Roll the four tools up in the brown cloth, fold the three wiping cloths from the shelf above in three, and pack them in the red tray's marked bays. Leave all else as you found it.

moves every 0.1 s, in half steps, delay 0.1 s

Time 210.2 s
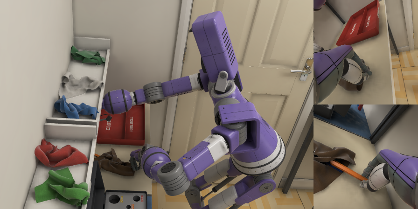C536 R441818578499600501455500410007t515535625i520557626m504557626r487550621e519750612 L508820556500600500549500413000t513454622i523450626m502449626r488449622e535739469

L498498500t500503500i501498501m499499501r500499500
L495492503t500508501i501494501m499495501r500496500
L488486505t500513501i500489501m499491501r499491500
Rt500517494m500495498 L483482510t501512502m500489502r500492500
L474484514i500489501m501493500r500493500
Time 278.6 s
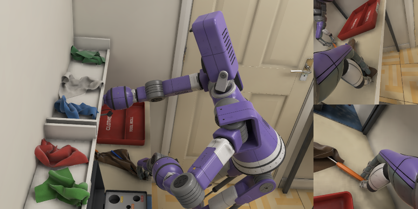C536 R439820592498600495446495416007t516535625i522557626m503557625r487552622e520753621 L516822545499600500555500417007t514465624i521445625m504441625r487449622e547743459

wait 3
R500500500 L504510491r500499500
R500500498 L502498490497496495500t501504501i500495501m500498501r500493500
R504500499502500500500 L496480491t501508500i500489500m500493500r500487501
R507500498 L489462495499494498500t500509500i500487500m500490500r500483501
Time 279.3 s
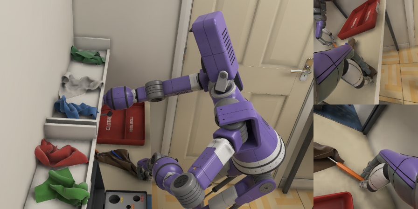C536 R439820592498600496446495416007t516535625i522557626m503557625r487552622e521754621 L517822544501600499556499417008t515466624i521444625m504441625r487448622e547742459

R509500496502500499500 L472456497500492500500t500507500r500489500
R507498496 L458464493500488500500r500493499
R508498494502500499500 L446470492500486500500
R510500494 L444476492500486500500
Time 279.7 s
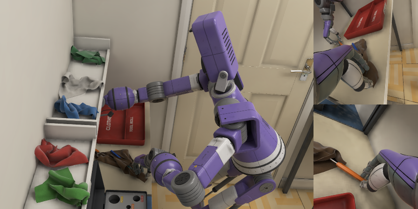C536 R440820591498600497446496416007t515535625i522557626m503557625r487552622e522757624 L512815543502600499561498421028t515475624i521431625m504431626r487432622e547738458

R509500496502500499500 L444478492500486502500e483482510
R509500498503500497500 L446480492500486502500
R505498497 L452482494500488500500
R505498497 L460486496500490500500
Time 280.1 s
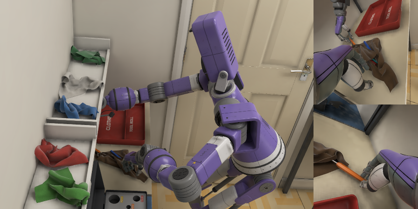C536 R442820590499600499446499416007t515535625i522557626m503557625r487552622e524759626 L500810542501600499568498427029t515476624i521431625m504431626r487431621e543735459

L468488496
R502500499502500499500 L478492496500496500500
L488496499500496500500
hold
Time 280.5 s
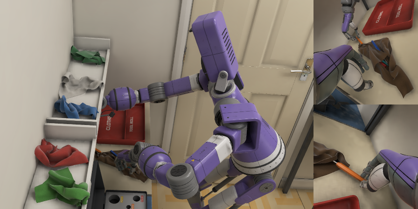C536 R442819590500600500446500416007t515535625i522557626m503557625r487552622e524759627 L494807541502600499572498431029t515476624i521431625m504431626r487431621e541733461

hold
hold
hold
hold
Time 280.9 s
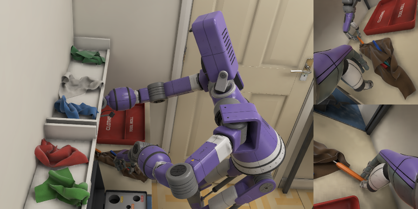C536 R442819590500600500446500416007t515535625i522557626m503557625r487552622e524759626 L493807541501600499573498431029t515476624i521431625m504431626r487431621e541733461

hold
hold
hold
R502498499
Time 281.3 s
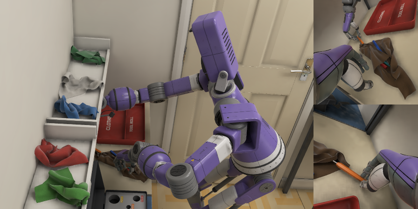C536 R442819590500600500446500416007t515535625i522557626m503557625r487552622e524759626 L493807541501600499573498431029t515476624i521431625m504431626r487431621e541733461

R503496497
R505494497
R505492495500498500500
R506488493
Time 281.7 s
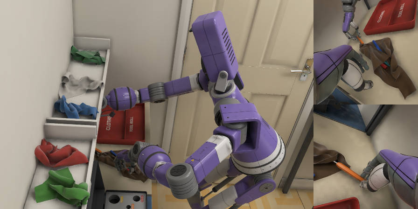C536 R443818589500600500446500416007t515535625i522557626m503557625r487552622e524759627 L493807541501600499573498431029t515476624i521431625m504431626r487431621e541733461

R506488493
R508488494498500500500
R508488494
R506486491
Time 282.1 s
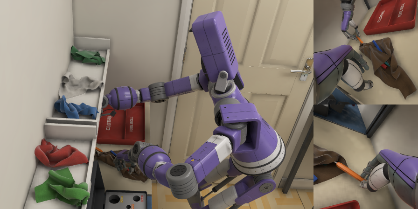C536 R444816588500600500446500416007t515535625i522557626m503557625r487552622e525760629 L493807541501600499573498431029t515476624i521431625m504431626r487431621e541733461

R506486491500498500500
R506486493
R506488493i498489496m501497499
R506488493
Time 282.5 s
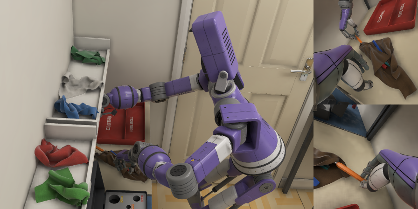C536 R446813586500600500447500415007t515535625i522557626m503557625r487552622e526761630 L493807541501600499573498431029t515476624i521431625m504431626r487431621e541733461

R506490493
R503492497
R503496497
R502498499500498500500
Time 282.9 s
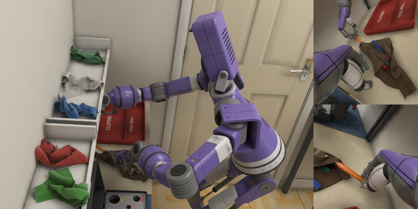C536 R447811585500600500447500415007t515535625i521557626m504557626r487552622e526761631 L493807541501600499573498431029t515476624i521431625m504431626r487431621e541733461

hold
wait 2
L500500502500498500500t500499500m500501500
L497500505500494500500
L496500509500488500500
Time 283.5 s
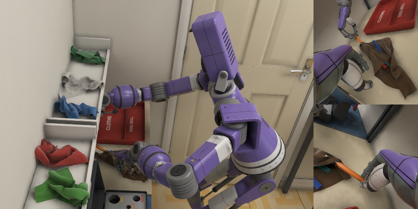C536 R447811585500600500448500415007t515535625i521557626m504557626r487552622e526761631 L493807541501600499573498432029t515475624i521431625m504431626r487431621e541733461

L493500511500484500500
L492500515500482500500
L492500516500480502500
L490500516500480502500
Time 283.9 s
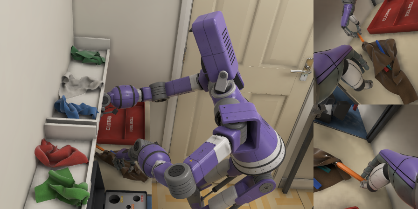C536 R447811585500600500448500415007t515535625i521557626m504557626r487552622e526761631 L492807543502600499580498440028t515475624i521431625m504432625r487431621e540736463

L492502516500480500500
L490500516500478500500
L490500514500478502500e482506520
L492500516500480502500e482506520
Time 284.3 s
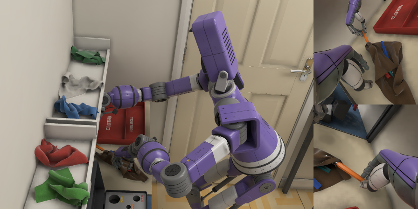C536 R447811585500600500448500415007t515535625i521557626m504557626r487552622e526761631 L490807547501600499588498452028t515475624i521431625m504432625r487431621e537739467

L492500516500480500500
L492500516500480500500
L492500516500480502500
L490500516500478502500
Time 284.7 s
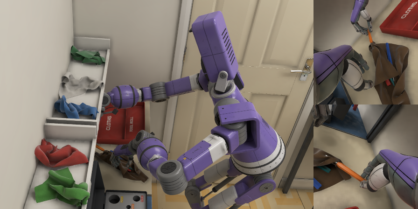C536 R447811585500600500448500415007t515535625i521557626m504557626r487552622e526762632 L488807550501600499594499465028t515475624i521431625m504432625r487431621e534740471

L490502514500478500500
L492502516500480500500
L492500516500480500500
L492500516500480502500
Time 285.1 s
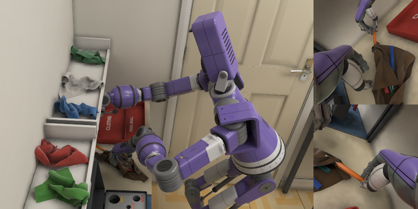C536 R447811585500600500448500415007t515535625i521557626m504557626r487552622e526762632 L486808553501600499598499480028t515475624i521431625m504432625r487431621e531743476

L490500516500480502500
L490500516500480500500
L492500516500478500500e483504533
L492502515500478500500
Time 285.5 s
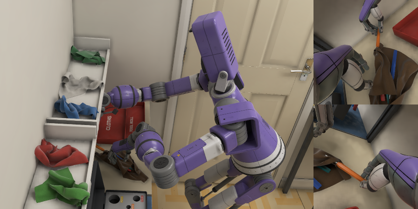C536 R447811585500600500448500415007t515535625i521557626m504557626r487552622e526762632 L484807556500600500600500494028t515475624i521431625m504432625r487431621e528746482

L490500516500480502500
L492504516500480500500
L492508516500480500500
L493522513500484500500
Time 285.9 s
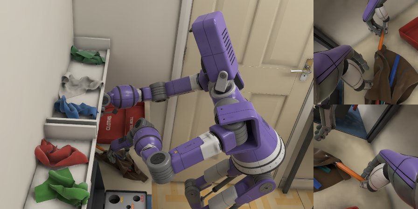C536 R447811585500600500448500415007t515535625i521557626m504557626r487552622e526761632 L482808560500600500600500510028t515475624i521431625m504432625r487431621e525747489

L493536511500486502500
L496542509500490502500
L496536507500492502500
L499528504500494500500
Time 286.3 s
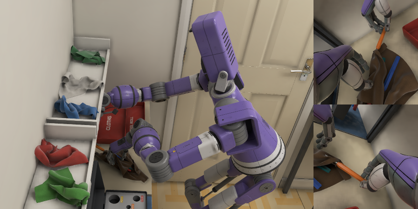C536 R447811585500600500448500415007t515535625i521557626m504557626r487552622e526761632 L481814562500600500598500520028t515475624i521431625m504432625r487431621e525752495

L500520502e499504510
L500510502
hold
R500500500
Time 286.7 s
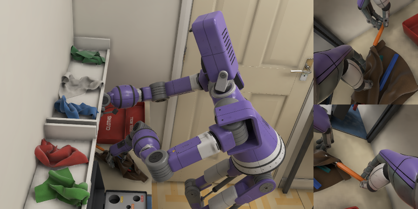C536 R447811585500600500448500415007t515535625i521557626m504557626r487552622e526761631 L481818563500600500597500522028t515475624i521431625m504432625r487431621e525753497

hold
Lt500497500i500502500m500503500r500503500
Lt500495500i500505500m500505500r500505500
Lm500506500
Lt500495500i500505500m500506500r500505500
Lt500496500i500505500m500506500r500505500
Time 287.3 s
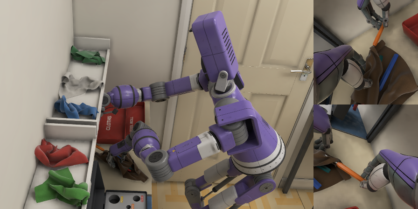C536 R447811585500600500448500415007t515535625i521557626m504557626r487552622e526761631 L481818563500600500598500522020t515471624i521435625m504436626r487435621e525753497

Lt500496500i500505500m500506500r500505500
Lt500496500i500505500m500506500r500505500
Lt500496500i500505500m500506500r500505500
Lt500495500i500505500m500506500r500505500
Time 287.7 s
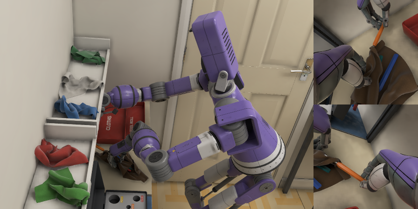C536 R447811585500600500448500415007t515535625i521557626m504557626r487552622e526761631 L481818563500600500598500522009t515466624i521441625m504443626r487440622e525753497

Lt500495500i500506500m500506500r500505500
Lt500495500i500506500m500506500r500505500
Lt500494499i500506499m500505499r500505500
Lt500492499i500508498r500505500
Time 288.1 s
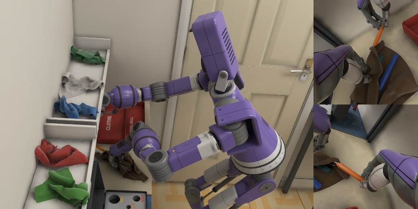C536 R447811585500600500448500415007t515535625i521557626m504557626r487552622e526761631 L481818563500600500598500522001t515463625i521445626m504450627r487447622e525753497

Lt500491498i499505498m501504498r500505500
Lt501484495i499509497m501506497
Lt502478492i498512495m501508496
Lt502477491i498513495m501509495
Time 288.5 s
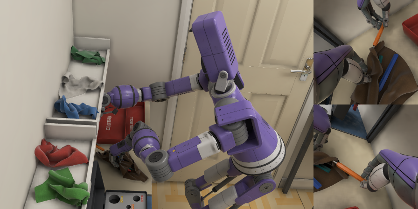C536 R447811585500600500448500415007t515535625i521557626m504557626r487552622e526761631 L481818563500600500597500522000t515463626i521447626m504450627r487452622e525753497

hold
Li499513495
hold
hold
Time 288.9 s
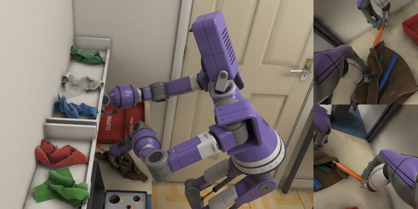C536 R447811585500600500448500415007t515535625i521557626m504557626r487552622e526761631 L481818563500600500598500522000t515463625i520447626m504450627r487453622e525753497

Rt501515495i500489496
hold
hold
hold
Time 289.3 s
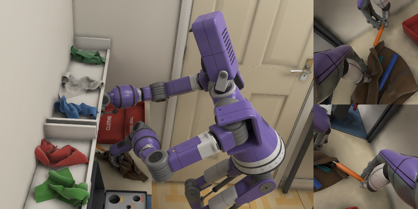C536 R447811585500600500448500415007t515535625i521557626m504557626r487552622e526761631 L481818563500600500598500522000t515463626i521447626m504450627r487453622e525753497

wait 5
R500502500 L500498498
R500504502 L500496498
R500506502500498500500 L499492498
R501506502 L497490497
